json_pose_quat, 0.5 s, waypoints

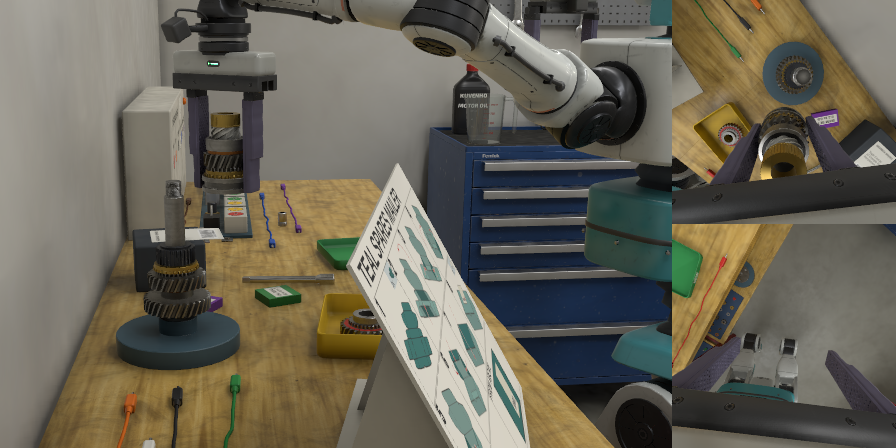R 368 -61 314, 0 0 -100, 0 -100 0, 128. L 249 665 215, 0 0 -100, 86 51 0, 65. Base. Camera -787 1157 426, 82 -52 -23, -54 -84 1
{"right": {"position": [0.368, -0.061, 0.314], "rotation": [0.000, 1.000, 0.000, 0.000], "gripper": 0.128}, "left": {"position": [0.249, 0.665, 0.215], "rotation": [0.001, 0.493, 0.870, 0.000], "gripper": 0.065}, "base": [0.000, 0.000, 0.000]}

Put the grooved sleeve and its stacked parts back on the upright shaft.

{"right": {"position": [0.367, -0.062, 0.314]}, "left": {"position": [0.242, 0.741, 0.258], "rotation": [0.001, 0.350, 0.937, 0.001], "gripper": 0.055}}
